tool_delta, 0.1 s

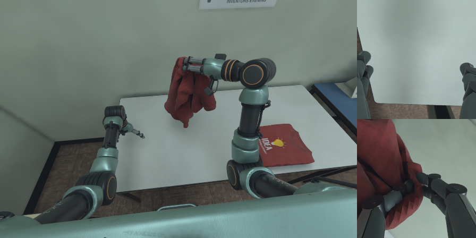R 33 305 445, -72 34 60, -64 -66 -39, 2, tips 0 -10 146, 12 7 147, -12 12 148. L -285 739 391, 0 100 0, 100 0 10, 126, tips 0 75 145, 12 -74 147, -12 -74 147. Base. Head -6 54. Camera 879, 0 81 58, 100 0 0

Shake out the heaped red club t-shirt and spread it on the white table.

R541459521500500500498t500532480i500474485m500472485 L500500500500500500500 B500500500
